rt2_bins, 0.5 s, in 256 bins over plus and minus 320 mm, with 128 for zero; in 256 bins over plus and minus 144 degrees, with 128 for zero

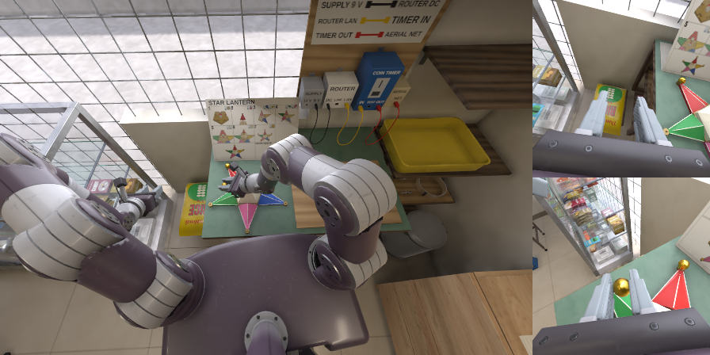R 433 94 137, 40 71 -57, 87 -49 1, 25. L 418 345 200, 78 -7 -62, -9 -100 0, 40. Base. Camera 8 -9 886, 50 -8 -86, -16 -99 0

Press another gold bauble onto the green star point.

0 122 158 118 128 128 136 204 128 128 128 128 128 128 147 128 128 128
